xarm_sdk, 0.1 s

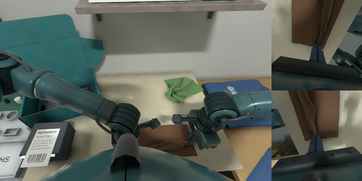R 282 -217 23, 0 1 -100, 100 6 0, 2. L 263 9 23, 1 -2 -100, -100 -7 -1, 2. Base. Head -3 48. Camera 108 -4 500, 67 -4 -74, -5 -100 0
right.set_servo_cartesian([282.4, -216.7, 23.3, -179.9, -0.8, 93.4])
right.set_gripper_position(16)
left.set_servo_cartesian([263.0, 9.2, 22.8, -179.6, -1.0, -85.9])
left.set_gripper_position(15)
base.move(0.0, 0.0, 0.0)
head.move(-3.1, 48.0)

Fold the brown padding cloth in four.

right.set_servo_cartesian([285.9, -215.6, 18.2, -179.8, -0.1, 93.4])
right.set_gripper_position(14)
left.set_servo_cartesian([266.8, 9.3, 18.5, -179.7, -0.1, -85.9])
left.set_gripper_position(17)
